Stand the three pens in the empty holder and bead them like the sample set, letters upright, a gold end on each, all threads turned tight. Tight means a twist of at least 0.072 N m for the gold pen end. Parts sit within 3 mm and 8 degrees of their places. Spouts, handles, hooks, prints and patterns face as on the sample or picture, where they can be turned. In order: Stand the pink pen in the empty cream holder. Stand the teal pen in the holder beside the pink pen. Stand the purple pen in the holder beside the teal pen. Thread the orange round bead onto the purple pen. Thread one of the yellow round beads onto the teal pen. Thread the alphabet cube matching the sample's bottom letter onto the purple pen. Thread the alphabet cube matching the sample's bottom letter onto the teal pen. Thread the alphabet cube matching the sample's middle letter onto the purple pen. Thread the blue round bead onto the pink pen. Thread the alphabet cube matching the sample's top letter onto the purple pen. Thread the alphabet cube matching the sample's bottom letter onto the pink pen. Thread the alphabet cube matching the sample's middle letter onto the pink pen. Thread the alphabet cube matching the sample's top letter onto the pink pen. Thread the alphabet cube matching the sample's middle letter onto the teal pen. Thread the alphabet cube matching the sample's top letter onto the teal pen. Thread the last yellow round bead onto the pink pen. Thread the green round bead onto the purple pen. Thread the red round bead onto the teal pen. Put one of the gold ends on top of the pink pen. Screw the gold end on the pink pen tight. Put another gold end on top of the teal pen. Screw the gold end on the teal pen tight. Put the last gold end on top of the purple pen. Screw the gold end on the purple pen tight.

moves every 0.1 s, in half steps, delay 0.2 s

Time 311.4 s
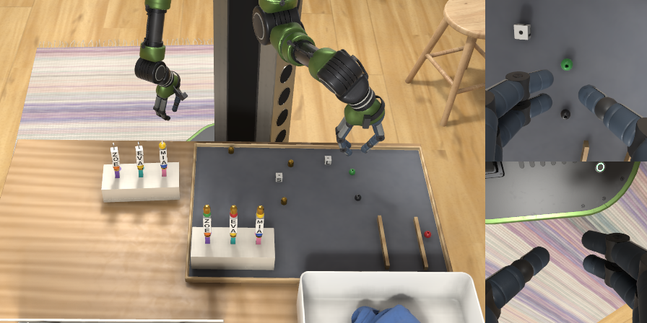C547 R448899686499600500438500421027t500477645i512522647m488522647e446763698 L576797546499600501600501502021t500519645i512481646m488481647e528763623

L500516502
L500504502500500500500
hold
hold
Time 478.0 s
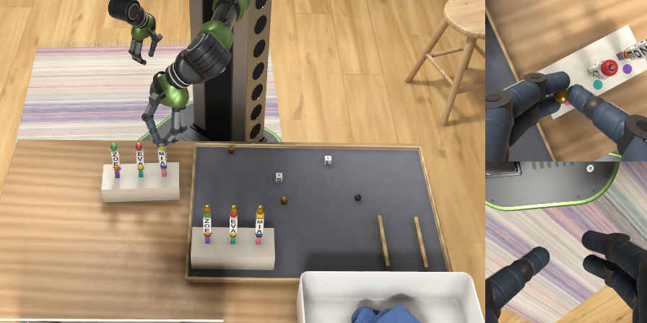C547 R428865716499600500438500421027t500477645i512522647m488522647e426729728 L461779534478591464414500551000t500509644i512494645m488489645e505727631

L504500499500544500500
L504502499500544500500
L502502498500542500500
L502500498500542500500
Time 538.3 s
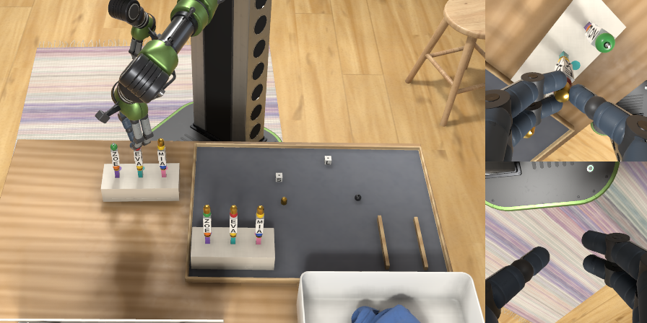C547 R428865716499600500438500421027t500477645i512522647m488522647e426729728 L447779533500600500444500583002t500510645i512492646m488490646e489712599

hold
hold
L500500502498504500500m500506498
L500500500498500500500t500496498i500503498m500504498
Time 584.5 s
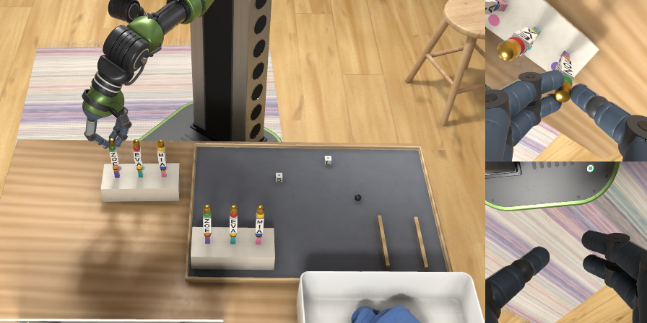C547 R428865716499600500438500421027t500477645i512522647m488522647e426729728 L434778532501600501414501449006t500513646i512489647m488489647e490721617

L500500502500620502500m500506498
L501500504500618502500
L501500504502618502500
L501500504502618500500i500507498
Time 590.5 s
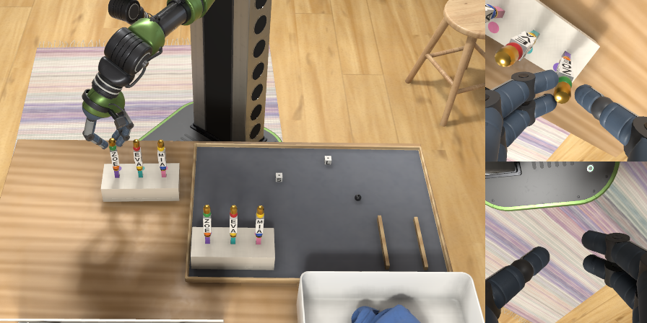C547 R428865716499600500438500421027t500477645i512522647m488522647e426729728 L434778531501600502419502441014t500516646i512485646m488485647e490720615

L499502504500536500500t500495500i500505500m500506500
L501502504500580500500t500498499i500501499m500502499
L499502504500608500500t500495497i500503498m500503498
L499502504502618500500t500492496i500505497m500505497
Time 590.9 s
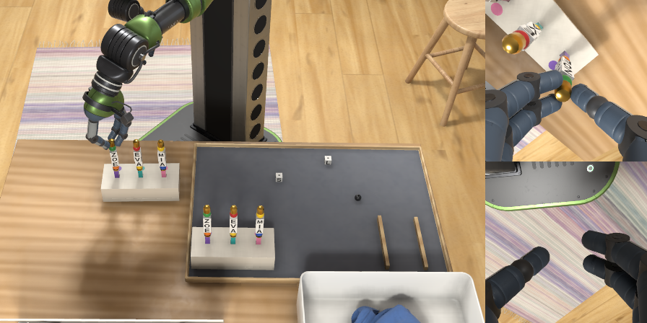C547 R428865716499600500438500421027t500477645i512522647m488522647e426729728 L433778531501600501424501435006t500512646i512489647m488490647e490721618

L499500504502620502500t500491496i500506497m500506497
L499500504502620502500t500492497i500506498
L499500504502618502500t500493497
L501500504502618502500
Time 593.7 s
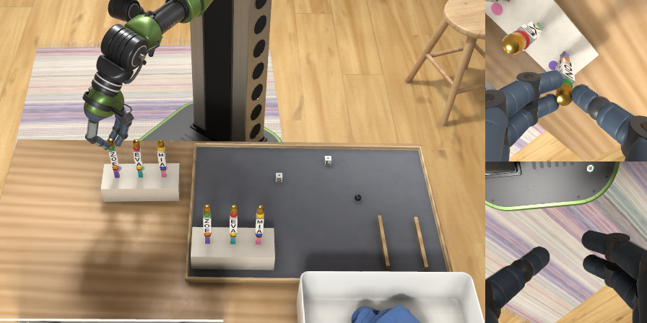C547 R428865716499600500438500421027t500477645i512522647m488522647e426729728 L434778531501600501424501435007t500513645i512489646m488487647e490721618

L499500504502620502500i500504500
L499500504502620502500t500499500i500501500m500501500
L499500504502618502500t500495499i500502499m500504499
L501500504502618502500t500492497i500504498m500507498
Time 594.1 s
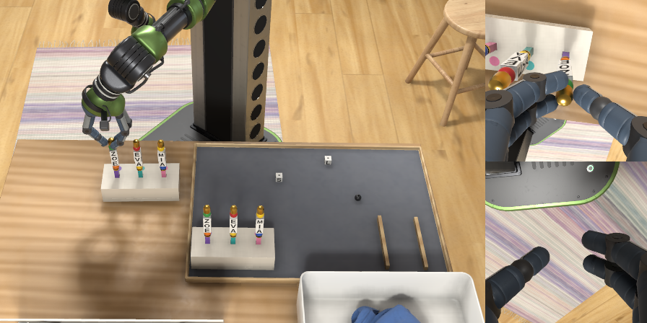C547 R428865716499600500438500421027t500477645i512522647m488522647e426729728 L433779532501600500400501502008t500515645i512494646m488486647e489718610

L503498505502618500500t500492497m500507498
L503498505502618500500t500493497i500505498m500507498
L501498504500618500500m500508497
L501498504502612500500i500503499
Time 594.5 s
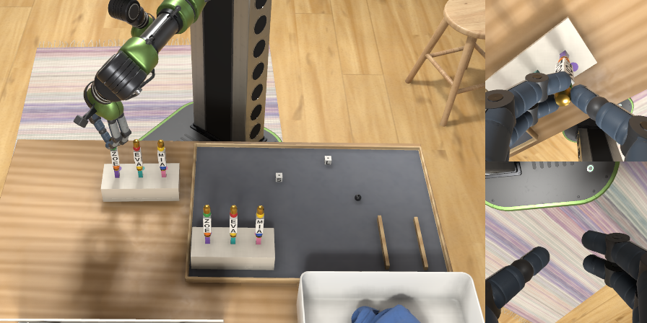C547 R428865716499600500438500421027t500477645i512522647m488522647e426729728 L434779532501600500428501569003t500512644i512495645m488488647e484710598

L501498504502578500500i500502499
hold
hold
hold
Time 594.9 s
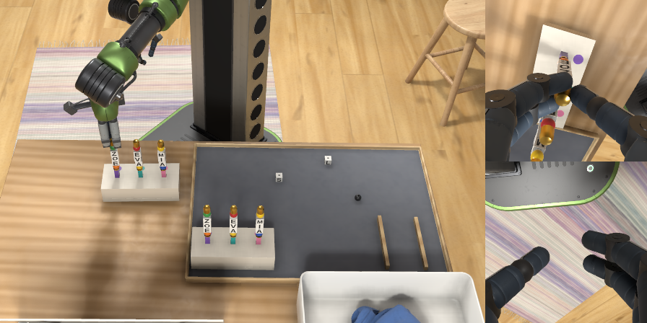C547 R428865716499600500438500421027t500477645i512522647m488522647e426729729 L434779533501600501480500598002t500512644i512497645m488488646e476698589

hold
L502500500500504500500t500497499i500501500m500504499
L500500500500500500500t500499500i500501500m500501500
L500500500500464500500t500502500i500498500m500498500
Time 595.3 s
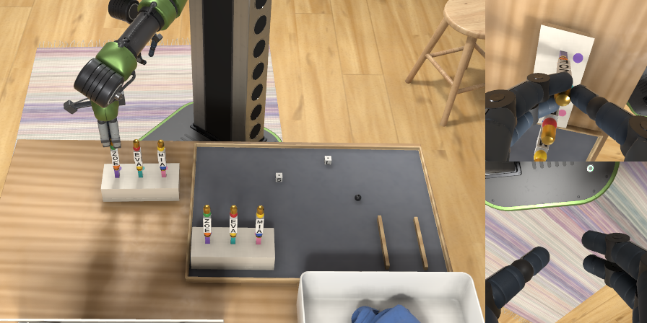C547 R428865716499600500438500421027t500477645i512522647m488522647e426729729 L434779533501600501481499598002t500512644i512497645m488488646e476698588

L498500502498420500500t500503500i500497500m500497500
L500500502498390500500i500496500
L500500502498380502500t500502500
L500500500500378502500i500493501
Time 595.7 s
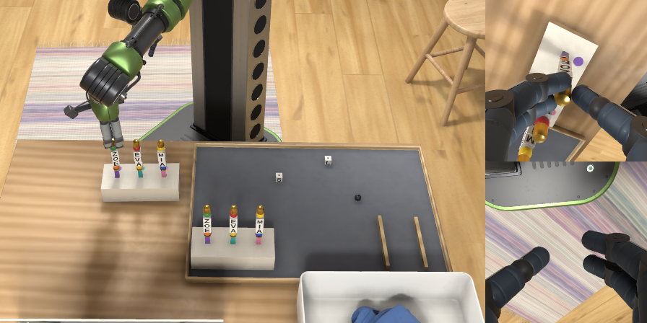C547 R428865716499600500438500421027t500477645i512522647m488522647e426729729 L434779532501600500454500589007t500514645i512495645m488485647e478701590

L500502500500378502500i500493501
L498502500500378500500
L498502500498378500500t500501501i500496501
L500500500498378500500
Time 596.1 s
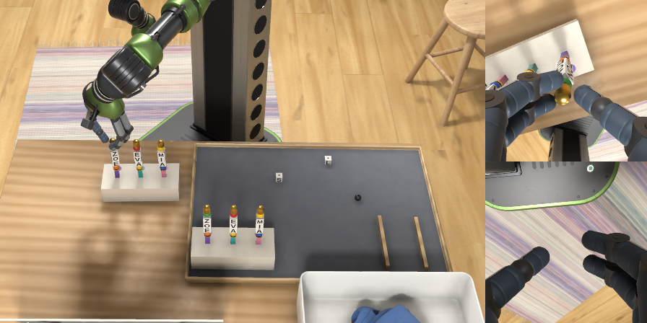C547 R428865716499600500438500421027t500477645i512522647m488522647e426729729 L434778532501600501405501532012t500515645i512488646m488484647e486713602

L502500500498378500500
L502500500498378502500i500499500
L500500498498386502500t500496500i500505500m500505500
L500502500498426502500t500494500m500506500
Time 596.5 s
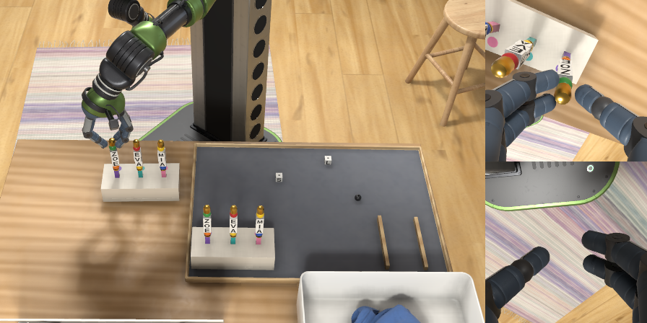C547 R428865716499600500438500421027t500477645i512522647m488522647e426729728 L434778532502600501409502458014t500516646i512486647m488484647e490720613

L500502500498474500500i500506500
L499504504500536500500t500494500i500506500m500506500
L499502504500582500500t500497499i500502499m500503499
L499504504502608500500t500495497i500504498m500505498
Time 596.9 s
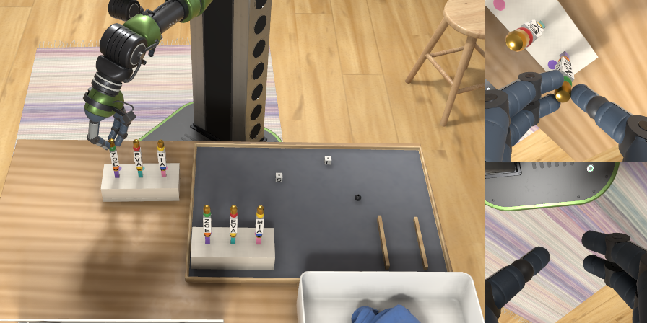C547 R428865716499600500438500421027t500477645i512522647m488522647e426729728 L434778531501600500432501426006t500512646i512490647m488488647e490721618

L499504504502618502500t500492495i500506496m500507496
L499502504502620502500t500491496i500507497
L499500504500620502500
L499500504500618502500t500492497
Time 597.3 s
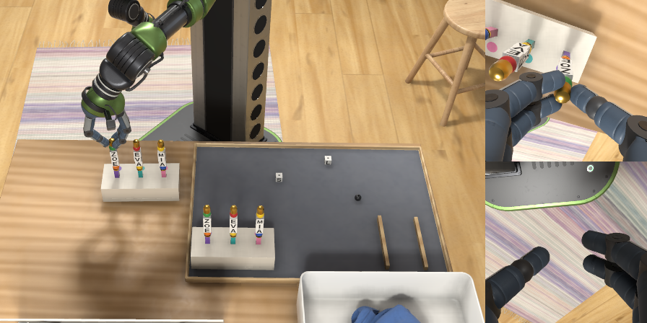C547 R428865716499600500438500421027t500477645i512522647m488522647e426729728 L433779532501600501401502483004t500511645i512491646m488490647e490719612

L501500504502618502500
L504500503502618502500
L504500503502618500500
L503500505502618500500
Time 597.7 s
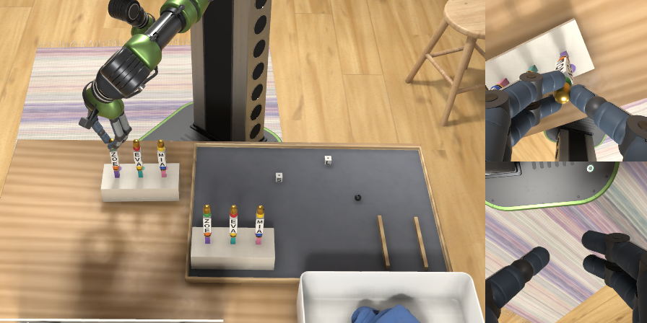C547 R428865716499600500438500421027t500477645i512522647m488522647e426729728 L433779532501600500416501554003t500511645i512491646m488490646e486712601

L503500505502612500500t500495498i500504498m500505498
L501500504502582500500t500498499i500502499m500502499
L499498504500538500500t500501500i500499500m500499500
L500500502500474500500t500502500i500498500m500498500
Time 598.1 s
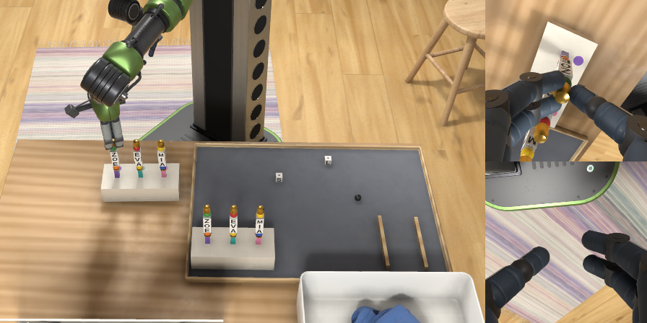C547 R428865716499600500438500421027t500477645i512522647m488522647e426729728 L434779533500600500472500596004t500511645i512491646m488489646e478701590

L500500500498422500500t500503500i500497500m500497500
L500500500500390500500t500503500i500497500m500497500
L498500500500380500500
L498500500500378500500i500497500
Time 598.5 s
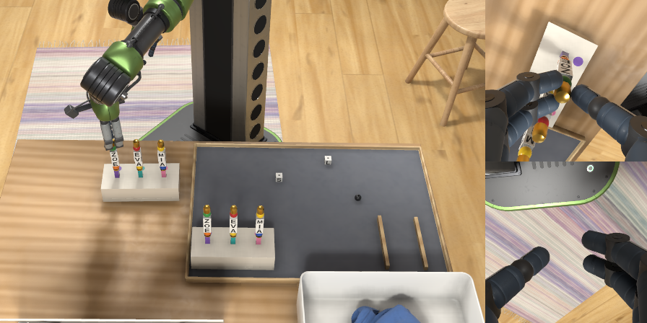C547 R428865716499600500438500421027t500477645i512522647m488522647e426729729 L434779532501600500455500589009t500514645i512488646m488487647e479701591

L498500500498378500500t500501500
L500502500498378500500
L500500500498378502500
L500500500498378502500
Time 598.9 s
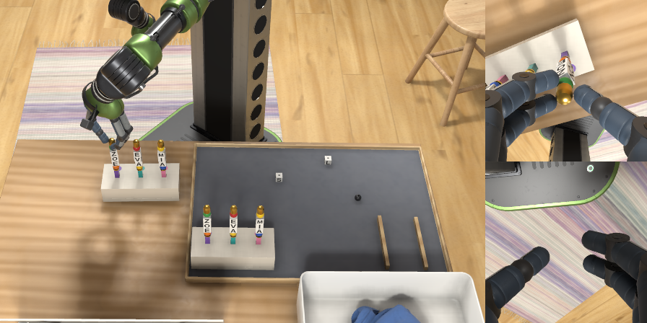C547 R428865716499600500438500421027t500477645i512522647m488522647e426729729 L433778532502600501406501533013t500516645i512485647m488485647e486712602

L502500500498378502500
L502502498498378500500
L500502498498386500500t500497500i500504500m500504500
L498500500498424502500t500496500i500505500m500505500
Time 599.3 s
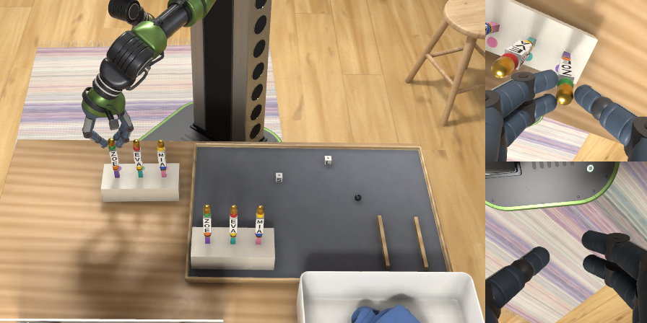C547 R428865716499600500438500421027t500477645i512522647m488522647e426729728 L434778532501600501409502458014t500516645i512485647m488485647e490720613

L498500502498474502500t500496500i500505500m500505500
L499504504500536500500t500496500i500505500m500506500
L501504504500582500500t500501500i500505500m500501499
L501502504502608500500i500505500m500500499
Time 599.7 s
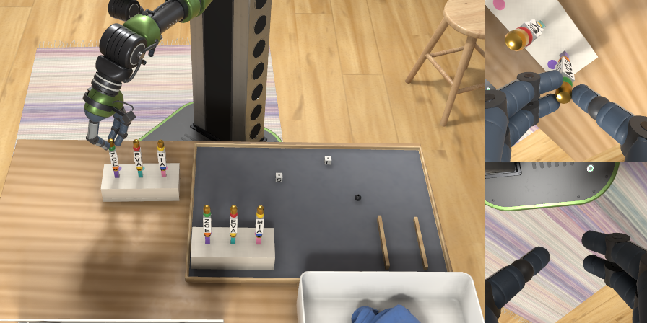C547 R428865716499600500438500421027t500477645i512522647m488522647e426729728 L433778531501600500432501426007t500513645i512489647m488488647e490721618

L499502504502618502500t500499500i500501500m500503499
L498500502502620502500t500494498i500501499m500504499
L499500504500620502500t500490497i500503498m500507499
L499500504500618502500t500489496i500506497m500507498
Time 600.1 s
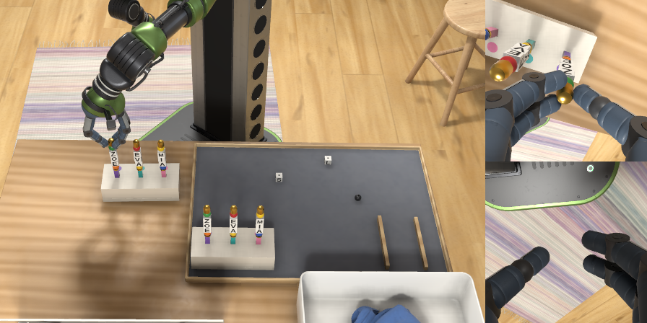C547 R428865716499600500438500421027t500477645i512522647m488522647e426729728 L434779532501600501401502483006t500514646i512492647m488489647e490719613

L501500504502618502500t500491496i500507497
L501500504502618502500m500508497
L503500505502618500500
L503500505502618500500t500492497
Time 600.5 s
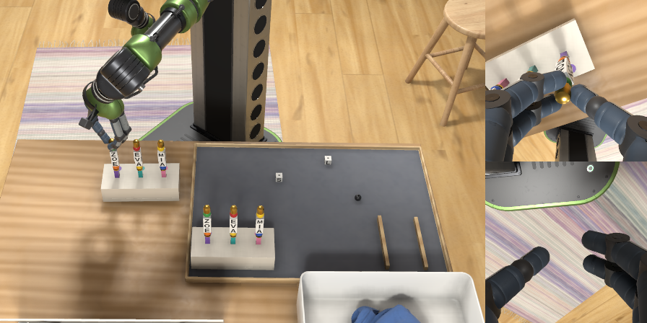C547 R428865716499600500438500421027t500477645i512522647m488522647e426729728 L433779532501600500416501554004t500511645i512491647m488490647e486712601

L503498505502612500500
L501498504502578500500
hold
hold
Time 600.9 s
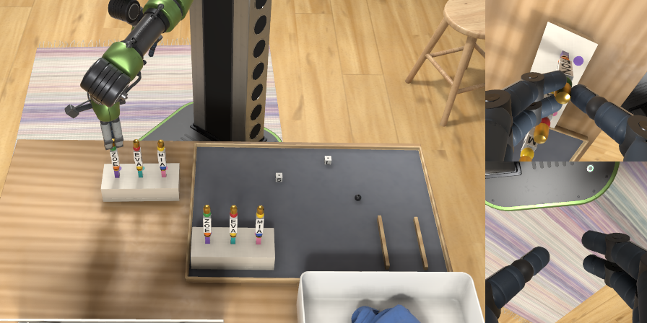C547 R428865716499600500438500421027t500477645i512522647m488522647e426729728 L434779533501600500472500596004t500512645i512492647m488490647e478701590

hold
hold
L500500500500504500500t500496499i500503499m500504499
L500500500500500500500t500499500i500501500m500501500
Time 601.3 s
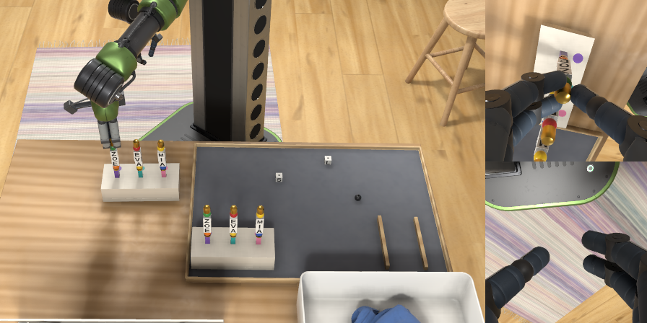C547 R428865716499600500438500421027t500477645i512522647m488522647e426729729 L434779533501600501481500598004t500512645i512492647m488490647e476698588

L500500500500464500500t500501500i500498500m500498500
L500500502498420500500t500502500i500497500m500497500
L500500502498390500500t500504499i500496499m500496499
L500500502498380502500i500496500
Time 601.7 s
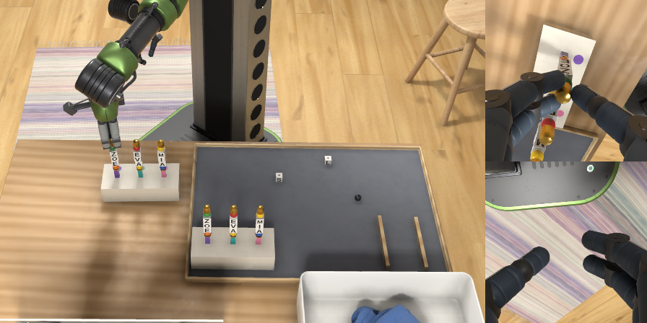C547 R428865716499600500438500421027t500477645i512522647m488522647e426729729 L434779532501600501470500595007t500513646i512490647m488488647e476698588

L500500500500378502500t500502500i500497500
L500502500500378502500i500497500m500498500
L498502500500378500500m500499500
L498502500500378500500
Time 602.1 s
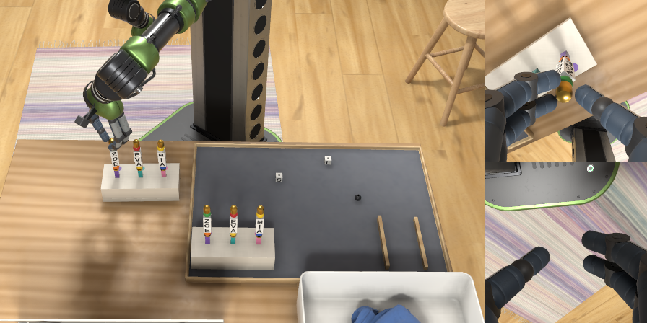C547 R428865716499600500438500421027t500477645i512522647m488522647e426729729 L434778532501600500413501550014t500516645i512486647m488485647e485710599

L500500500498378500500
L502500498498378500500
L502500500498378500500
L500500500498386502500t500496500i500504500m500504500
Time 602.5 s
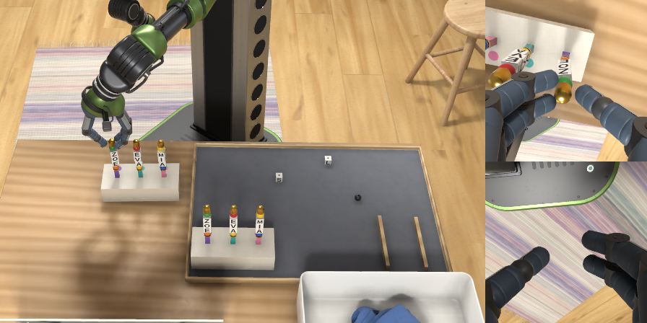C547 R428865716499600500438500421027t500477645i512522647m488522647e426729728 L434779532501600501403502475015t500516646i512485646m488485647e489718611

L500502500496426501500t500495500i500505500m500505500
L498502500498476502500t500495500m500505500
L499504504500536500500t500495500i500505500m500505500
L499502504500582500500t500500499i500505500m500501500
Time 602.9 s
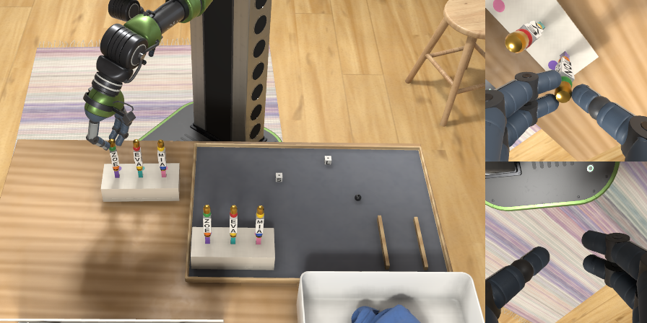C547 R428865716499600500438500421027t500477645i512522647m488522647e426729728 L434779531500600500434501425008t500513646i512488647m488488647e490721618

L501502504500608500500t500497499i500502499m500503499
L499502504502616500500t500494497i500503498m500505498
L499502504502618502500t500490496i500505497m500507497
L499502504502620502500
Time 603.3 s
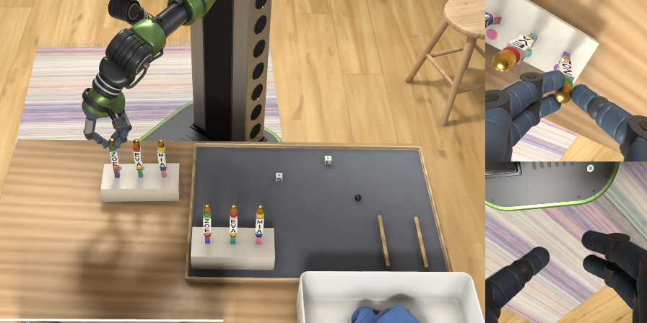C547 R428865716499600500438500421027t500477645i512522647m488522647e426729728 L434779532501600500406501465006t500512646i512490647m488489647e490720615

L501500504502620502500
L501500504502618502500
L502500502502618502500
L501500504502618502500
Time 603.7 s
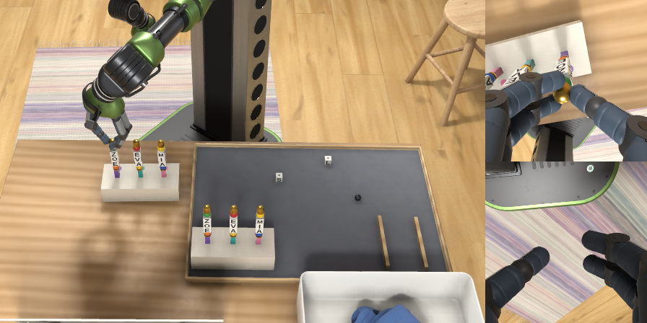C547 R428865716499600500438500421027t500477645i512522647m488522647e426729728 L433779532501600500408501538004t500511645i512490646m488489647e487714604

L503500505500618500500
L503500505500612500500
L501498504502582500500t500495498i500503499m500504498
L502498502502538500500t500501500i500498500m500499499
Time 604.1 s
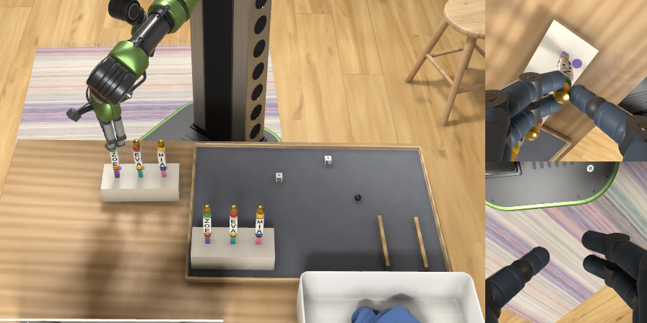C547 R428865716499600500438500421027t500477645i512522647m488522647e426729728 L434779533501600500457500590004t500511645i512491646m488489647e480704593

L500500500500474500500t500505501i500495501m500496500
L500500500498422500500t500506500i500495500m500496500
L500500500498390500500t500505500i500495500m500496500
L498500502500380500500t500502500i500497500m500498500
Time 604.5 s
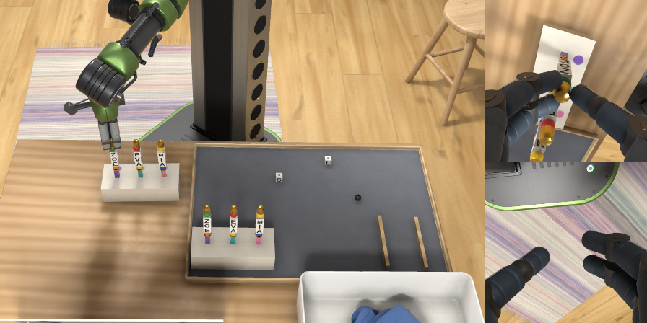C547 R428865716499600500438500421027t500477645i512522647m488522647e426729729 L434779532501600500470500595009t500513645i512488647m488487646e477699589

L498500500500378500500i500499500
L498500500500378500500
L498502500498378502500
L500502500498378502500
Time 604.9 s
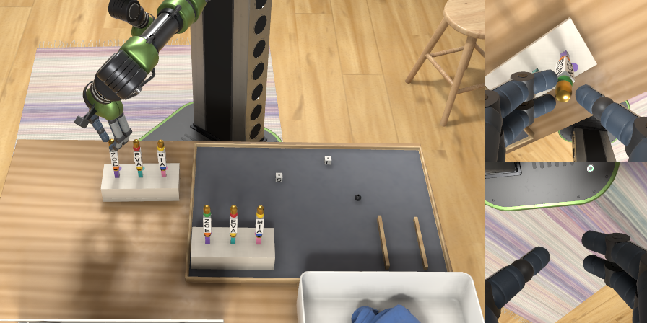C547 R428865716499600500438500421027t500477645i512522647m488522647e426729729 L434779532501600501413501550015t500517645i512484646m488484646e484710599

L502500500498378500500
L502500498498378500500
L500500498498378500500
L500500500498386502500t500496500i500504500m500504500
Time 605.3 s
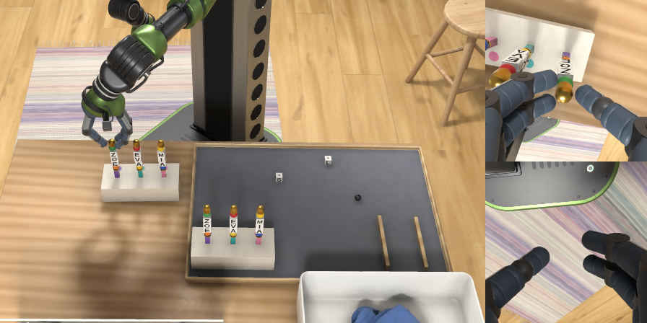C547 R428865716499600500438500421027t500477645i512522647m488522647e426729728 L434779531502600501403502476015t500517645i512484646m488484646e489718611

L500500500498424502500t500495500i500505500m500505500
L500502502498474502500
L499504504500536500500t500495500i500505500m500505500
L499504504500582500500t500501500i500505500m500501500
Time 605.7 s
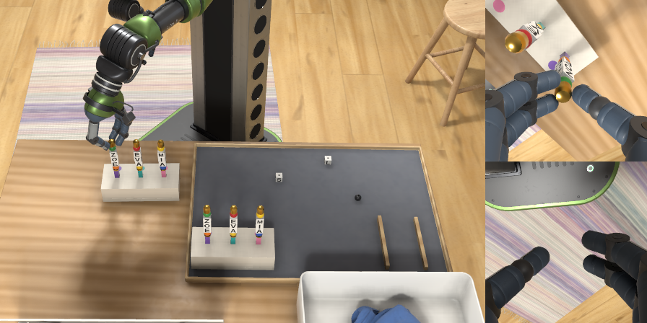C547 R428865716499600500438500421027t500477645i512522647m488522647e426729728 L434778531501600501434501425009t500513645i512488647m488487647e490721618

L499502504500608500500t500499500i500501500
L499502504502618502500t500496498i500502499m500503499
L499500504502620502500t500492497i500503498m500505498
L499500504502620502500t500490496i500506497m500506497
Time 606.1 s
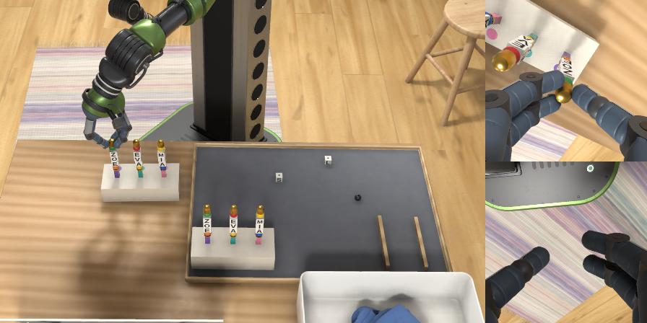C547 R428865716499600500438500421027t500477645i512522647m488522647e426729728 L434779532502600500406502465007t500513646i512490647m488489647e490720615

L499500504502618502500
L501500504502618502500t500493497m500506498
L503500505502618502500i500505498m500505498
L503500505502618500500t500495498i500504498
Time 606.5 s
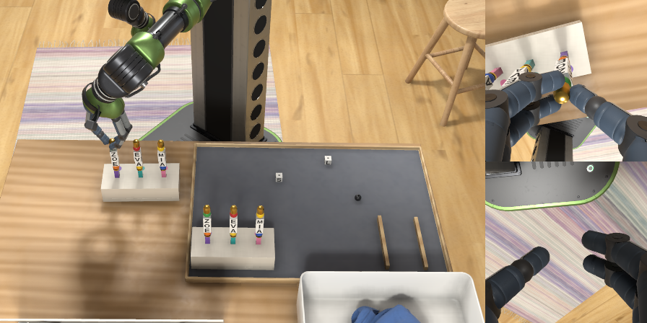C547 R428865716499600500438500421027t500477645i512522647m488522647e426729728 L433779532501600500407501538004t500511645i512490646m488489646e487714604

L503500505500618500500
L504498503502612500500
L501498504502578500500i500504499
hold
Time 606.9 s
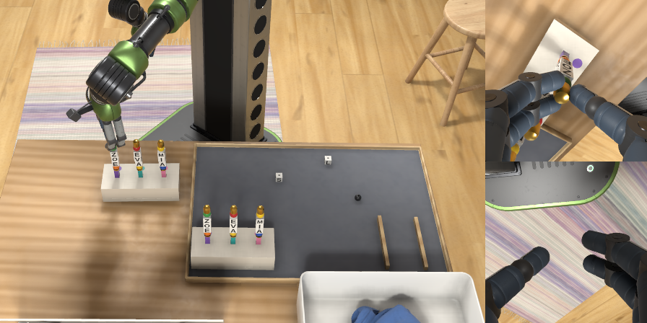C547 R428865716499600500438500421027t500477645i512522647m488522647e426729728 L434779533501600500457500590004t500511645i512490646m488489646e480704593

hold
hold
hold
L502500500500504500500t500497499i500502499m500502499
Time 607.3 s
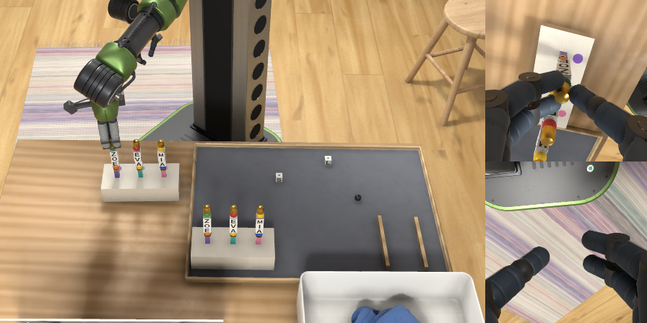C547 R428865716499600500438500421027t500477645i512522647m488522647e426729729 L434779533501600501481499598004t500511645i512490646m488489646e476698588

L500500500500500500500t500499500i500501500m500501500
L498500500500464500500t500502500i500498500m500499500
L498500500498420500500t500503500i500497500m500497500
L500500500498390500500t500503500i500496500m500497500
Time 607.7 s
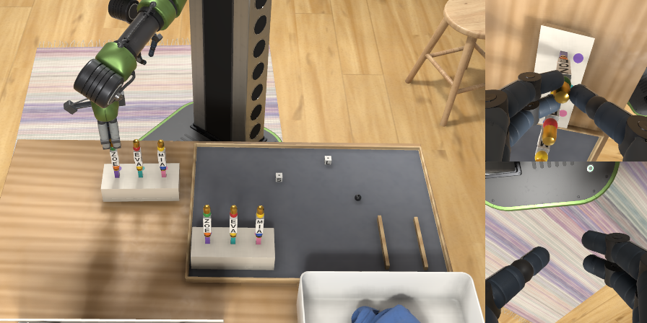C547 R428865716499600500438500421027t500477645i512522647m488522647e426729729 L434779533501600501481499598006t500511645i512489647m488488647e476697588

L500500502498380500500
L500500502500378502500m500499500
L500502500500378502500t500501500
L500502500500378502500t500501500i500499500
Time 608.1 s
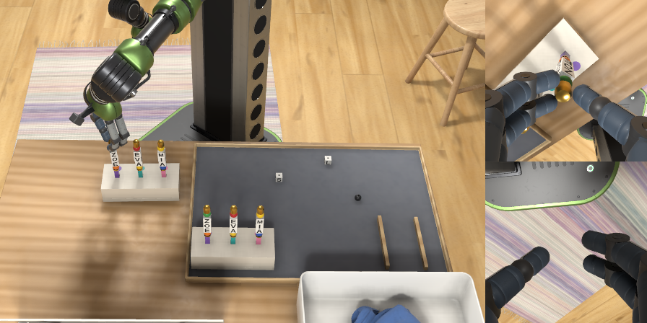C547 R428865716499600500438500421027t500477645i512522647m488522647e426729729 L433779532502600500424501565012t500515645i512486647m488485647e482707596

L498502500498378500500t500501500
L500500500498378500500t500501500m500499500
L502500500498378500500
L502500500498378500500
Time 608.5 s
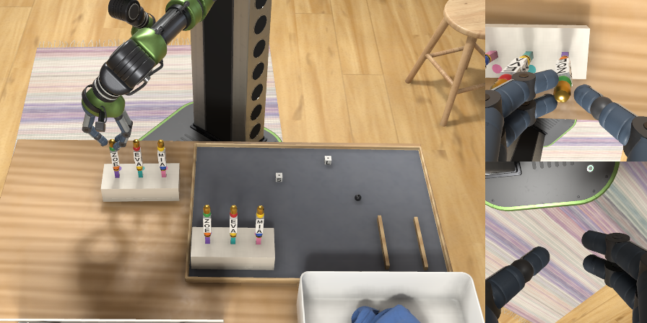C547 R428865716499600500438500421027t500477645i512522647m488522647e426729728 L433779532501600501400501494013t500516645i512485647m488485647e489717608

L500500500498386502500t500496500i500505500m500504500
L498500498498426502500t500495500m500505500
L500502500498476502500t500495500i500506500m500505500
L499504504500536500500t500495500i500506500m500505500
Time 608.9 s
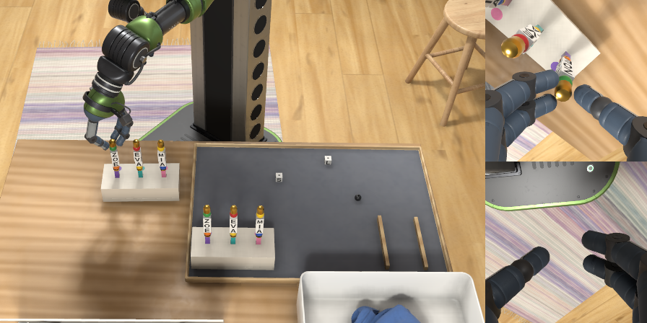C547 R428865716499600500438500421027t500477645i512522647m488522647e426729728 L434778531501600501429501429011t500514645i512486647m488486647e490721617

L501504504500582500500t500499499i500502499m500501499
L499502504500608500500t500496498i500503498m500503499
L499502504502616500500t500493496i500505497m500505497
L499502504502618502500t500491496i500506497m500506497
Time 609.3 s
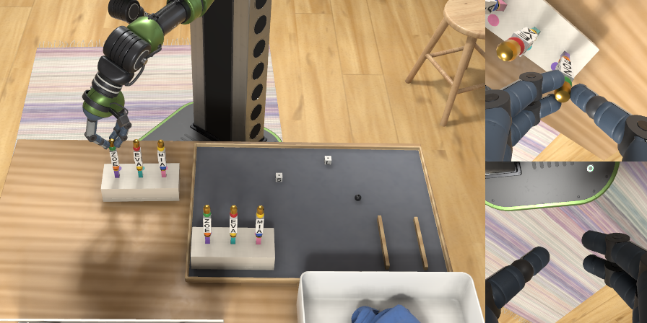C547 R428865716499600500438500421027t500477645i512522647m488522647e426729728 L434779532501600501414501449006t500512646i512490647m488489647e490721617

L499502504502620502500t500492497
L499500504502620502500m500506498
L501500504502620502500
L504500503502618502500
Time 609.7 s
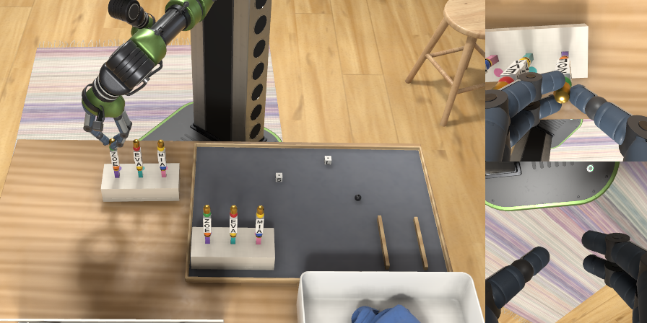C547 R428865716499600500438500421027t500477645i512522647m488522647e426729728 L433779532501600500402501520003t500511645i512490646m488489646e488716607

L503500505502618502500
L503500505500618500500
L503500505502612500500t500495498i500504498m500505498
L501500504502580500500t500498499i500501499m500502499
